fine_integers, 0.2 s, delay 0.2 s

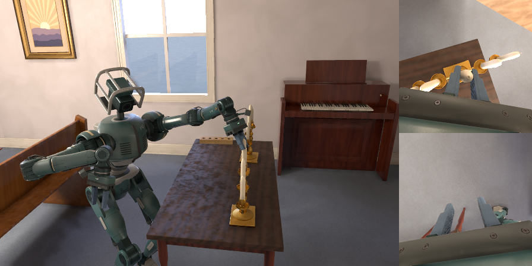R 367 -390 232, 5 -30 -95, -98 -19 1, 47. L 707 170 380, 50 0 -87, 0 -100 0, 19. Base. Camera 1415 -959 930, -61 71 -34, 76 64 -3
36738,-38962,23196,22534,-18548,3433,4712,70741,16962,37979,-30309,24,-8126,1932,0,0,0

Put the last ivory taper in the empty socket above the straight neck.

36738,-38963,23195,22534,-18548,3433,4712,70752,17035,37304,-30311,15,-8116,10,4,-11,-1
